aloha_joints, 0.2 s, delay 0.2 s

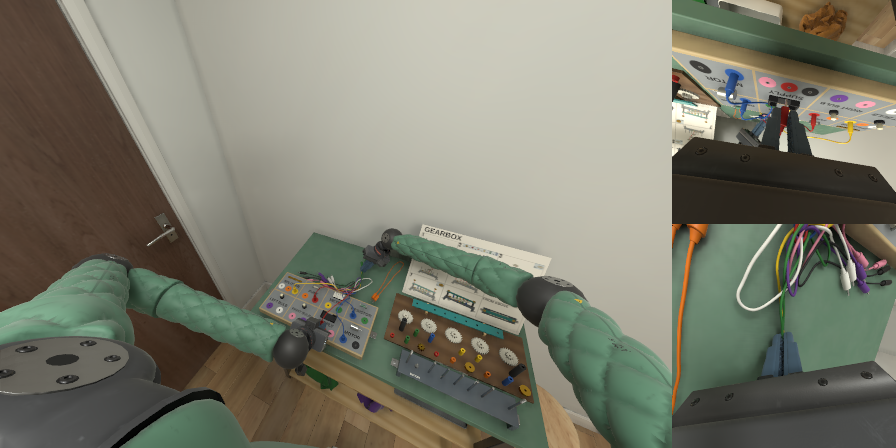R joints 66 11 -95 63 -78 58 -157, 812 157 21, -21 45 -87, -29 82 50, 3. L joints 39 61 -96 137 -12 -74 93, 474 219 82, 70 -4 -71, 6 100 0, 11. Torso joints 897. Camera 144 36 828, 72 28 -63, 36 -93 0
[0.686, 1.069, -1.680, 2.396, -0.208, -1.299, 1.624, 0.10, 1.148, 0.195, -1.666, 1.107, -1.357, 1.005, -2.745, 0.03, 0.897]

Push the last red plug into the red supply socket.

[0.671, 1.066, -1.683, 2.377, -0.237, -1.286, 1.634, 0.05, 1.148, 0.196, -1.667, 1.114, -1.360, 1.002, -2.740, 0.00, 0.897]
